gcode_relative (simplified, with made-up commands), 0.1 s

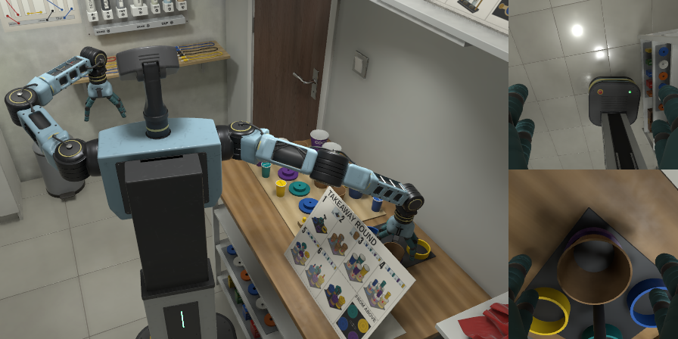R -120 -722 77, 0 0 -100, 63 78 0, 110, tips 19 -63 132, 19 63 131, -19 63 131, -19 -63 131. L 524 181 329, 0 0 -100, 0 -100 0, 112, tips 19 66 131, 19 -66 131, -19 -66 131, -19 66 131. Base. Camera -1033 -1 1207, 77 -19 -61, -23 -97 2

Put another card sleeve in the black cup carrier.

T1 G91 G1 X2.4 Y0.4 Z22.3 A0.0 B0.0 C0.0 S110.0
